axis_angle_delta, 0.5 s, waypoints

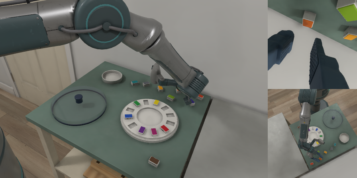R 593 -584 837, 82 8 -56, -10 99 0, 32. Base. Camera -150 -476 1336, 79 9 -60, 14 -99 4

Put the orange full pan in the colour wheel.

position: 0.0 -0.2 -0.6; rotation: -0.15 -0.13 0.98 2.0
base: 0.0 0.0 0.0
